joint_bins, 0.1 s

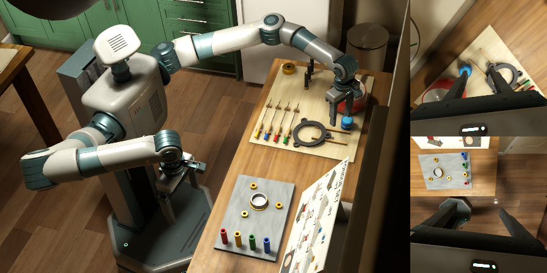R joints -24 133 42 105 130 -88 39, 502 -344 340, 0 0 -100, 0 -100 0, 128. L joints 100 38 -103 63 -79 87 -3, 747 375 101, 0 -1 -100, -45 -89 1, 66. Torso joints 622. Base. Camera 1125 -1001 1588, -41 54 -74, 87 48 -13

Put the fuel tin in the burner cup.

128 128 128 128 128 128 128 255 126 128 128 124 128 126 127 131 128 128 128 128
